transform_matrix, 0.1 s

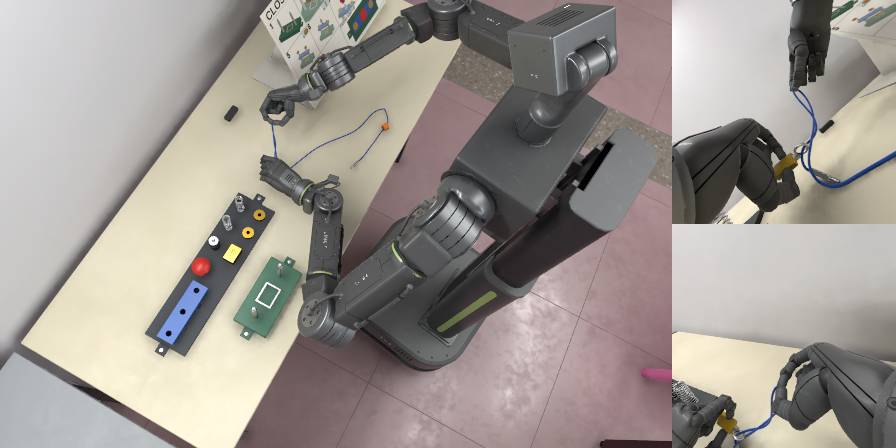R 547 131 102, -13 69 -71, 98 18 0, 0, tips 15 33 91, 18 42 92, 6 38 53, -8 36 47, -18 35 43. L 504 206 34, 69 3 -72, -72 -2 -69, 5, tips 15 -26 90, 15 -50 92, 6 -38 53, -8 -36 47, -18 -35 43. Base. Camera 80 643 1292, 15 -32 -94, -79 -60 8
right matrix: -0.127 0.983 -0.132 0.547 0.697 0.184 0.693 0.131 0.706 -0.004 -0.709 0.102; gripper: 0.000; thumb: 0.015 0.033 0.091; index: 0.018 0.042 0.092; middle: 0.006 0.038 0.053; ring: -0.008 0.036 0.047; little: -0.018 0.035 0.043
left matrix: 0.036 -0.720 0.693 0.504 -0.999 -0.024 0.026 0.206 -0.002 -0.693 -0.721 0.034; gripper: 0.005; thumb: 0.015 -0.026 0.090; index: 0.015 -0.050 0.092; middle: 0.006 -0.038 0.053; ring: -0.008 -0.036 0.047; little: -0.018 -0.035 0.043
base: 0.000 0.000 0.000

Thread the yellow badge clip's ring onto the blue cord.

right matrix: -0.056 0.997 -0.055 0.582 0.689 0.079 0.720 0.147 0.722 0.003 -0.692 0.073; thumb: 0.015 0.041 0.086; index: 0.017 0.035 0.087; middle: 0.006 0.038 0.052; ring: -0.008 0.035 0.048
left matrix: 0.036 -0.813 0.581 0.522 -0.999 -0.031 0.019 0.207 0.002 -0.581 -0.814 0.025; gripper: 0.000; thumb: 0.015 -0.031 0.088; index: 0.016 -0.045 0.090; middle: 0.006 -0.038 0.052; little: -0.018 -0.034 0.044
